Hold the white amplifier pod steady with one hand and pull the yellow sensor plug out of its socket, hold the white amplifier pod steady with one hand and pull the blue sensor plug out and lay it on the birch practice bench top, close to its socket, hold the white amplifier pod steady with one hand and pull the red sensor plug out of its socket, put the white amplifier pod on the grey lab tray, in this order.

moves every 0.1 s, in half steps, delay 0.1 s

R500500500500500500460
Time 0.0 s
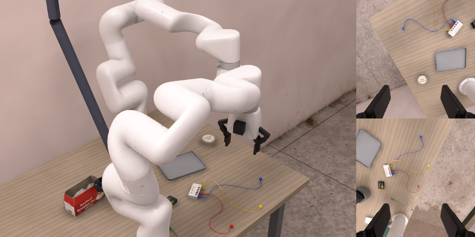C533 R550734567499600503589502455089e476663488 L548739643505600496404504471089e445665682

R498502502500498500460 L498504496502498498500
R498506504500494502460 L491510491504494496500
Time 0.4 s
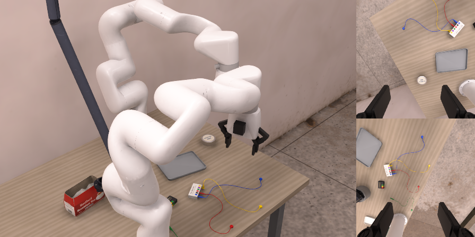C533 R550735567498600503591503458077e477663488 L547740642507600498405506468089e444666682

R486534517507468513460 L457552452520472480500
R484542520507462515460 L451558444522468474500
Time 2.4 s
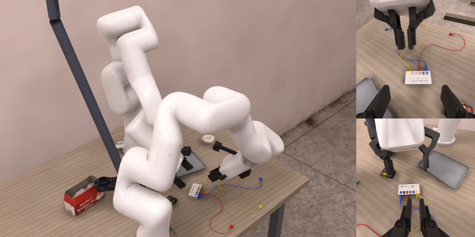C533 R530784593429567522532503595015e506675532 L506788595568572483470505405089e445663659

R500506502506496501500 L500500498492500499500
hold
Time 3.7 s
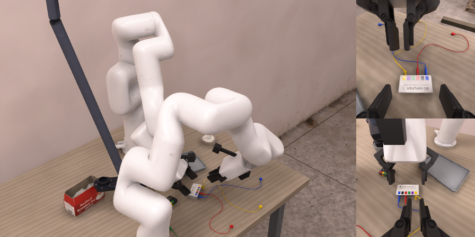C533 R530785593428565522529500596015e507676533 L511797593568571479470500404085e461663651

L506510497
L502504500
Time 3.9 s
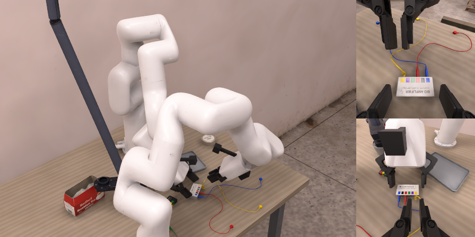C533 R530785593428565522529500596015e507676533 L512799592568571479470500404085e466664648

hold
L500500502500500500475
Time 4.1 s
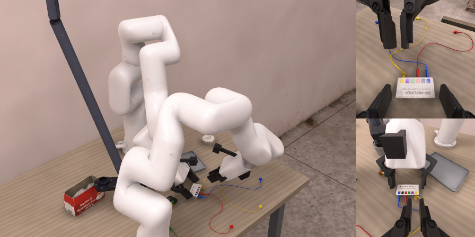C533 R530785593428565522529500596015e507676533 L512799592568571479470500405085e466664648

hold
L500500500
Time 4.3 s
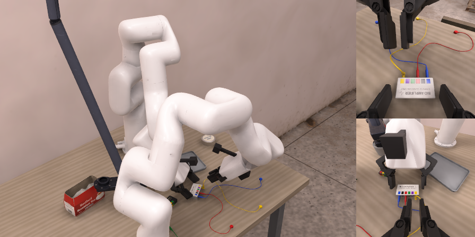C533 R530785593428565522529500596015e507676533 L512799592568571479470500405084e466664648

hold
hold
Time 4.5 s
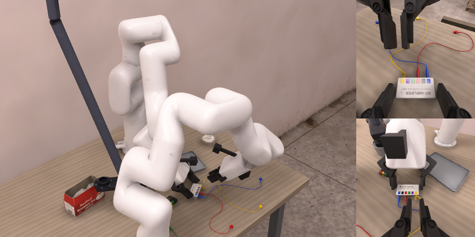C533 R530785593428565522529500596015e507676533 L512799592568571479470500405073e466664648

hold
hold
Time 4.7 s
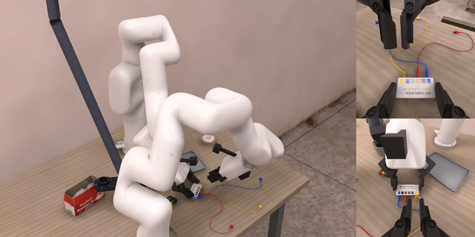C533 R530785593428565522529500596015e507676533 L512799592568571479470500404070e466664648

hold
hold
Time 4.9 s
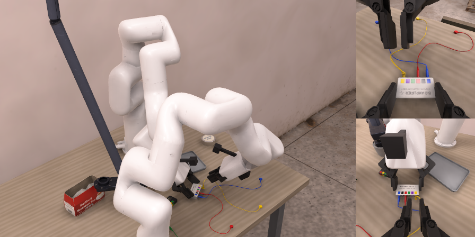C533 R530785593428565522529500596015e507676533 L512799592568571479470500405069e466664648

hold
R496508502
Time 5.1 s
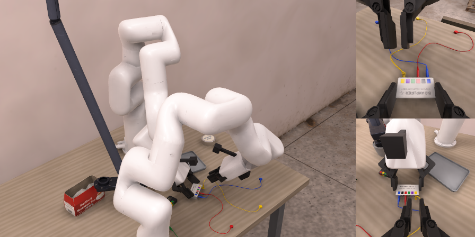C533 R530785593428565522529500596015e507676533 L512799592568571479470500405069e466664648

R490518503
R480534506e498510518
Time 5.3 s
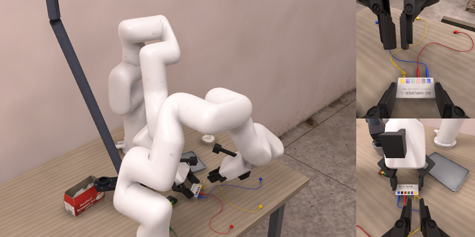C533 R529787594428565522529500596015e508677533 L512799592568571479470500405069e466664648

R476542506
R478538506
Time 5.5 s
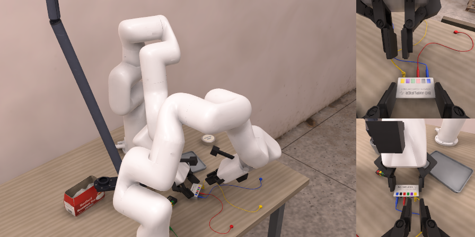C533 R527791594428565522529500596015e507678536 L512799592568571479470500405069e466664648

R484528503
R488520505
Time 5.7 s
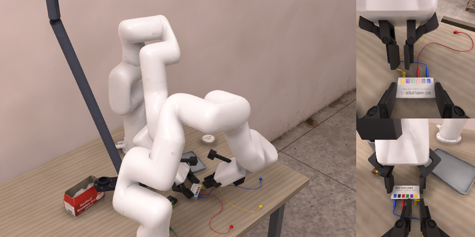C533 R525794595428565522529500596015e508679537 L512799592568571479470500405069e466664648

R488520503
R490516503
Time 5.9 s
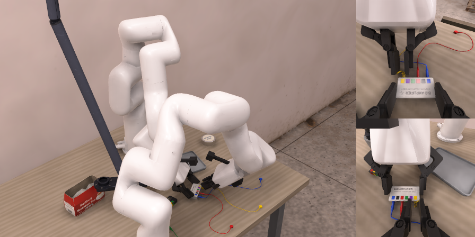C533 R524796595428565522529500596015e508679537 L512799592568571479470500405069e466664648

R490512503
R494508501
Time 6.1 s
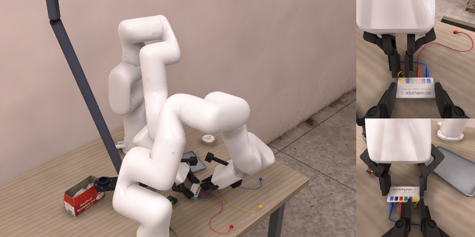C533 R523797595428565522529500596015e508680538 L512799592568571479470500405069e466664648

hold
hold
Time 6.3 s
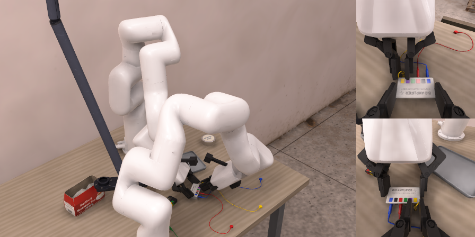C533 R523798595428565522529500596015e508680538 L512799592568571479470500405069e466664648

hold
hold
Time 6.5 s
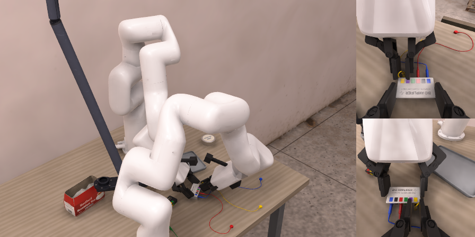C533 R523798595428565522529500596015e508680538 L512799592568571479470500405069e466664648

R500500500500502500485
hold
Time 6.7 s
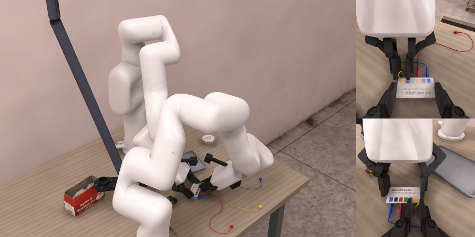C533 R523798595428565522530500596015e508680538 L512799592568571479470500405069e466664648

hold
hold
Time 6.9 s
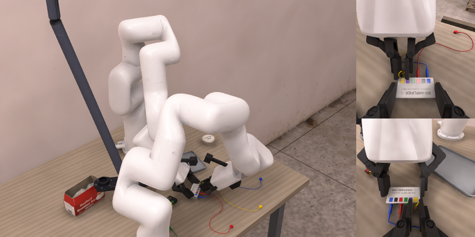C533 R523798595428565523530500595009e508680538 L512799592568571479470500405069e466664648

hold
hold
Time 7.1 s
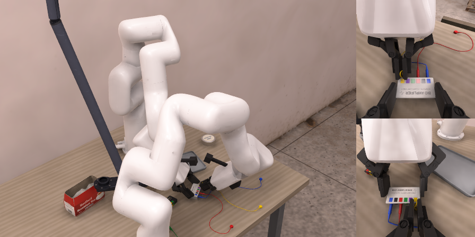C533 R523798595428565523530500595006e508680538 L512799592568571479470500405069e466664648

hold
R504498500
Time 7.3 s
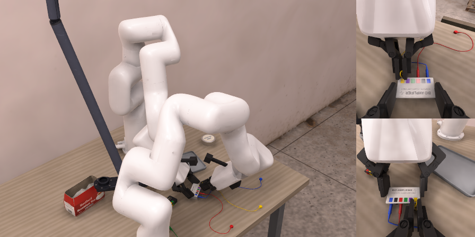C533 R523798595428565523530500595005e508680538 L512799592568571479470500405069e466664648

R508498497
R514496497
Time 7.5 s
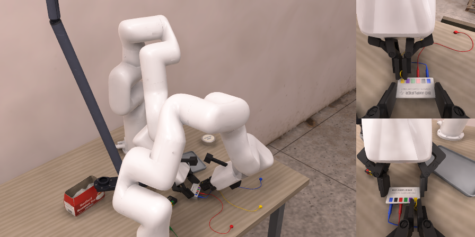C533 R523798595428565523530500595005e508680538 L512799592568570479470500405069e466664648

R520496494
R528496494500500498500
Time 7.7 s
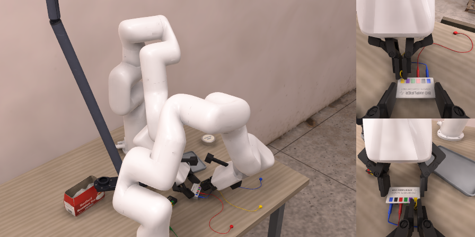C533 R524798595427565523530500595005e508680538 L513799592568570479470500405069e466664648

R534496493 L494502503500500502500
R532498501
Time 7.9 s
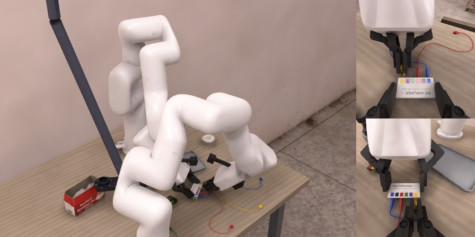C533 R527797594428566523530500595005e509680538 L512799592568570479470500405069e466664648

R527506510
R525508514
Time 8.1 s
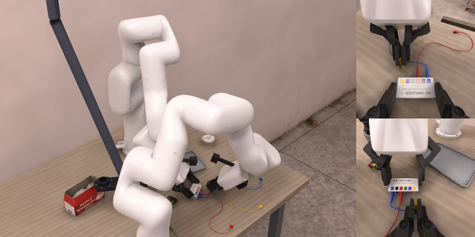C533 R530797595428566523530500595005e510681538 L512799592568571479470500405069e466664648

R519508512500500500510
R509506507500500500508
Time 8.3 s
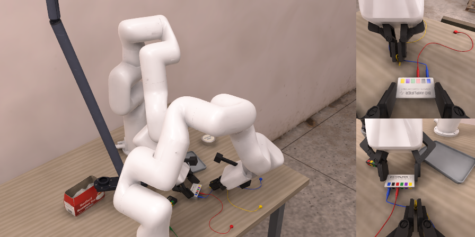C533 R532798596428566523530500595005e512683540 L512799592568571479470500405069e466664648

hold
hold
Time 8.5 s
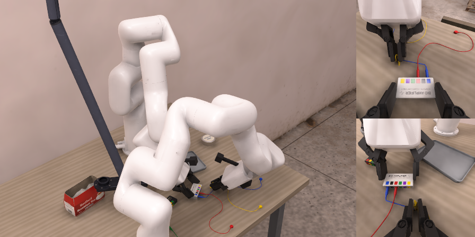C533 R533798597428565522530500595013e513684540 L512799592568571479471500404069e466664648

R502502502
hold
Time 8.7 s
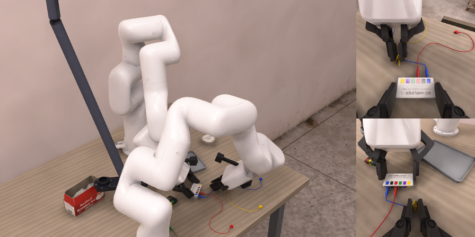C533 R533799597428565523530500595013e513684540 L512799593568571479471500404069e466664648

hold
hold
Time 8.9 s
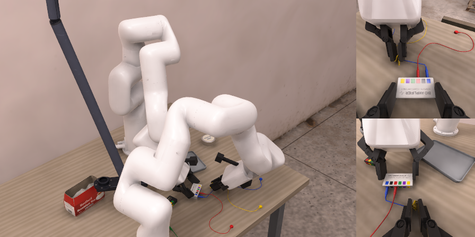C533 R533799597428565523530500595013e513684540 L512799592568571479471500404069e466664648

R504490498
R504476498
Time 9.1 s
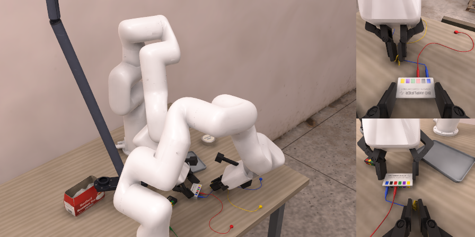C533 R533799597428565523530500595013e513684540 L512799592568571479471500404069e466664648

R503458492
R494452482e478472478
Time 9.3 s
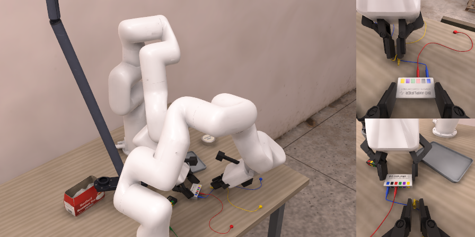C533 R533794596428566523530500595014e512682538 L512799592568571479470500405069e466664648

R476468460e471468472
R453496442
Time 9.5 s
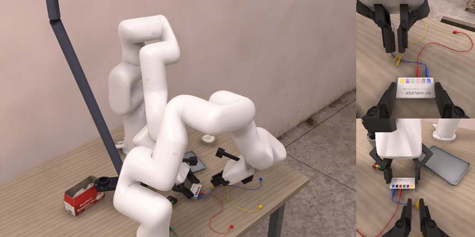C533 R532790593428566523530499595014e509678535 L512799592568571479470500405069e466664648

R444518437
R452522452
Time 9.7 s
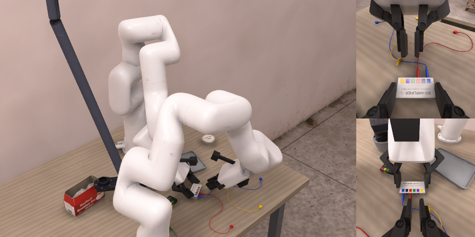C533 R526792586428566523530500595014e506675532 L512799592568571479470500405069e466664648

R462524475
R471528495
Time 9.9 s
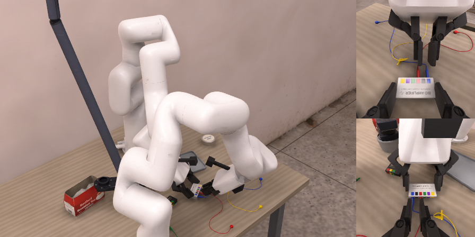C533 R522794583428566523530500595014e505674531 L512799592568571479470500405069e466664648

R484524505
R488518503
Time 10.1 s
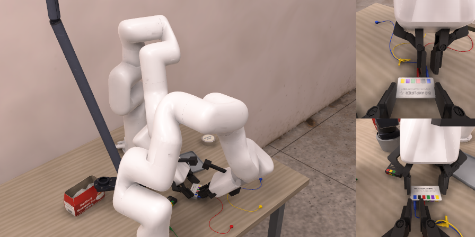C533 R520796583428566523530500595014e505675532 L512799592568571479470500405069e466664648

R494508503
hold
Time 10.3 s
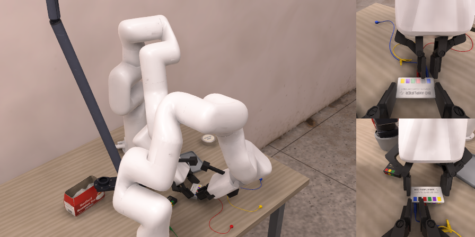C533 R519798584428566523530500595014e506675533 L512799592568571479470500405069e466664648

hold
hold
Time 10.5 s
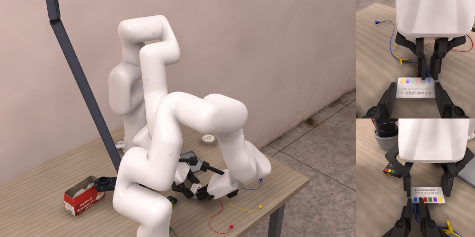C533 R519798584428566523530500595014e506675533 L512799592568571479470500405069e466664648

hold
hold
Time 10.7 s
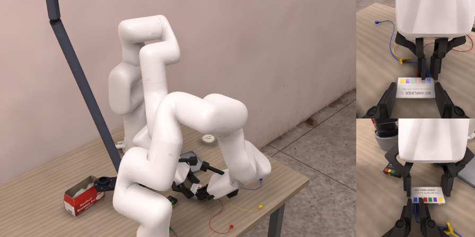C533 R519798584428566523530500595014e506675533 L512799592568571479470500405069e466664648

hold
hold
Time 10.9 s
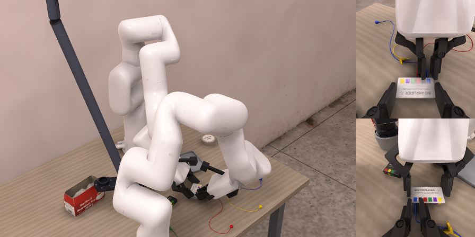C533 R519798584428566523530500595014e506675533 L512799592568571479470500405069e466664648

hold
hold
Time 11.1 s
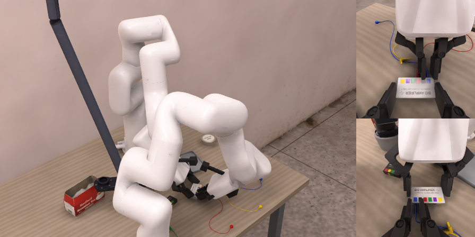C533 R519798584428566523530500595014e506675533 L512799592568571479470500405069e466664648

hold
hold
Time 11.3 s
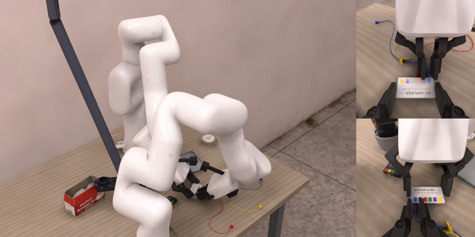C533 R519798584428566523530500595014e506675533 L512799592568571479470500405069e466664648

R500500500500500500486
hold
hold
